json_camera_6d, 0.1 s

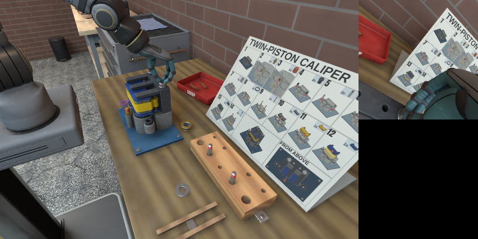R -50 -119 596, 3 78 63, 99 -12 10, 3, tips 16 31 103, 19 44 104, 5 49 105. Base. Camera 457, -3 -79 -62
{"arm": {"position": [-0.050, -0.119, 0.596], "rotation": [-0.153, -0.615, 0.774, 0.988, -0.121, 0.099], "gripper": 0.003, "thumb": [0.016, 0.031, 0.103], "index": [0.019, 0.044, 0.104], "middle": [0.005, 0.049, 0.105]}, "base": [0.000, 0.000, 0.000]}

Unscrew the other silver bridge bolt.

{"arm": {"position": [-0.051, -0.112, 0.599], "rotation": [-0.570, -0.495, 0.656, 0.821, -0.369, 0.436], "gripper": 0.000, "thumb": [0.014, 0.043, 0.098], "index": [0.018, 0.038, 0.101], "middle": [0.005, 0.042, 0.101]}, "base": [0.000, 0.000, 0.000]}
